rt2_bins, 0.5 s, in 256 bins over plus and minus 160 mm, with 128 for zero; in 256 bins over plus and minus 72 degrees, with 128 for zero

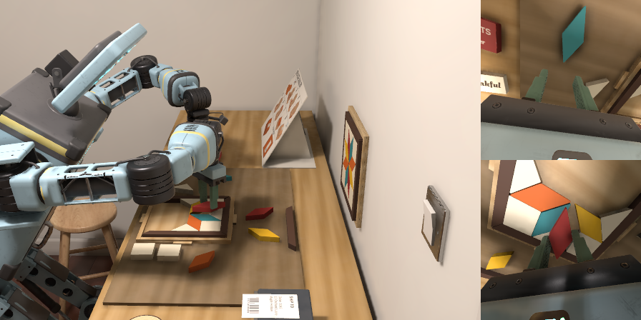R 516 -18 887, 0 -1 -100, -63 78 -1, 38. L 473 264 901, -1 0 -100, -4 -100 0, 45. Base. Camera 594 -1408 1600, 1 92 -39, 100 -1 -1

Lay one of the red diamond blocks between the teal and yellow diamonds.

0 121 137 126 129 128 133 185 128 128 128 128 128 128 150 128 128 128
